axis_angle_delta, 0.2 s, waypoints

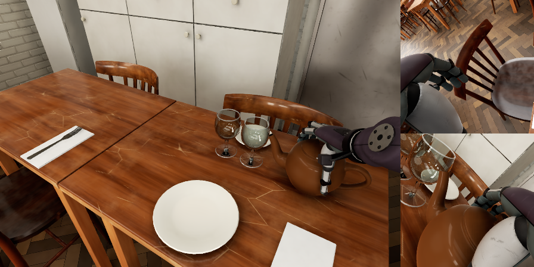R 383 -461 815, -4 -25 -97, -15 -96 25, 114, tips 15 -29 135, 21 119 135, 4 122 133, -13 120 131, -28 108 119. L 558 -113 1000, 0 0 -100, -100 0 0, 114, tips 15 24 137, 21 -109 141, 4 -109 141, -13 -110 136, -28 -111 118. Camera 753 -88 1238, -18 -79 -59, -97 23 -1

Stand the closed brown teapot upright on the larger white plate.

right position: 0.1 0.4 0.8; rotation: -0.43 -0.13 -0.89 0.2; thumb: 0.0 0.9 0.4; index: 0.0 -0.5 0.2; middle: 0.0 -0.2 0.1; ring: 0.0 0.0 0.0; little: -0.1 0.7 -0.4
left position: 0.0 0.0 0.0; rotation: -0.67 -0.74 -0.10 0.1
